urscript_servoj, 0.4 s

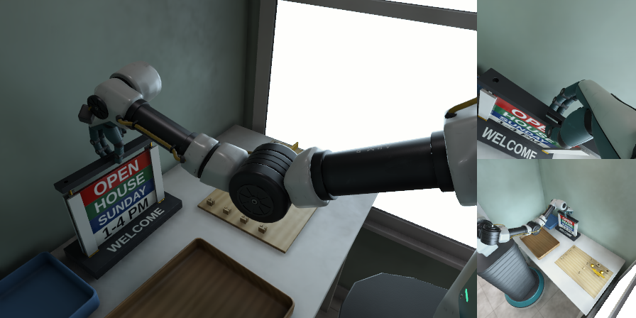R joints 53 4 56 -2 -72 7, 693 -278 250, 0 0 -100, 99 -15 0, 23, tips 15 28 124, 24 66 125, 6 66 125, -10 41 58, -20 38 54. Torso joints 456. Base. Camera 182 179 698, 32 -75 -58, -91 -41 3
servoj([0.9263, 0.0613, 0.9712, -0.0344, -1.2532, 0.1190])
rq_move(194)
set_thumb([0.015, 0.028, 0.124])
set_index([0.024, 0.066, 0.125])
set_middle([0.006, 0.066, 0.125])
set_ring([-0.010, 0.041, 0.058])
set_little([-0.020, 0.038, 0.054])
set_torso([0.456])
set_base([0.000, 0.000, 0.0000])

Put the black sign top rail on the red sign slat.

servoj([0.9216, 0.0599, 0.9676, -0.0359, -1.2445, 0.1208])
rq_move(233)
set_thumb([0.017, 0.044, 0.120])
set_index([0.023, 0.058, 0.123])
set_middle([0.006, 0.057, 0.122])
set_little([-0.019, 0.039, 0.055])
